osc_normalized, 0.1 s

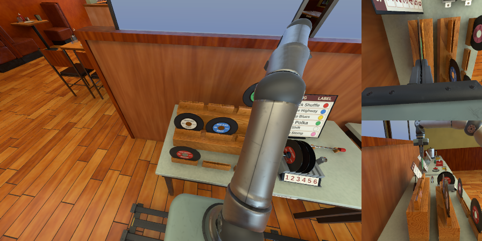R 619 -186 390, 0 0 -100, -100 1 0, 1. Base. Camera 11 162 727, 66 10 -74, 15 -99 0

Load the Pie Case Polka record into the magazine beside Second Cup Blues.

[-0.018, -0.028, 0.053, 0.000, 0.004, 0.010, 0.99, 0.000, 0.000, 0.000]
